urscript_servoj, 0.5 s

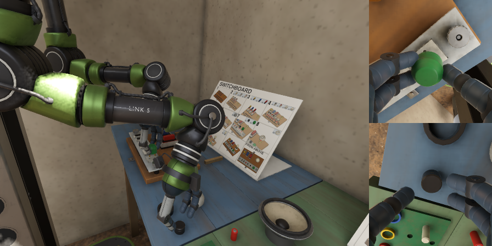R joints 17 -20 100 -25 -112 -40, 245 -317 865, 0 0 -100, 94 34 0, 34, tips 0 -26 146, 12 25 146, -12 25 146. L joints -45 -5 96 38 -94 86, 280 -63 913, 4 2 -100, -77 -64 -4, 22, tips 0 19 144, 12 -21 146, -12 -21 146. Torso joints 806. Base. Camera 73 -599 1226, 49 79 -36, 85 -52 3
servoj([0.2976, -0.3421, 1.7465, -0.4327, -1.9603, -0.6934]) # right
rq_move(186) # right
set_thumb([0.000, -0.026, 0.146]) # right
set_index([0.012, 0.025, 0.146]) # right
set_middle([-0.012, 0.025, 0.146]) # right
servoj([-0.7794, -0.0952, 1.6834, 0.6558, -1.6348, 1.4985]) # left
rq_move(210) # left
set_thumb([0.000, 0.019, 0.144]) # left
set_index([0.012, -0.021, 0.146]) # left
set_middle([-0.012, -0.021, 0.146]) # left
set_torso([0.806])
set_base([0.000, 0.000, 0.0000])

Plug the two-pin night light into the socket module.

set_thumb([0.000, -0.025, 0.146]) # right
servoj([-0.7812, -0.0947, 1.6479, 0.6517, -1.6039, 1.4764]) # left
rq_move(240) # left
set_thumb([0.000, -0.006, 0.133]) # left
set_index([0.012, 0.005, 0.135]) # left
set_middle([-0.012, 0.004, 0.135]) # left
set_base([0.000, 0.000, 0.0001])
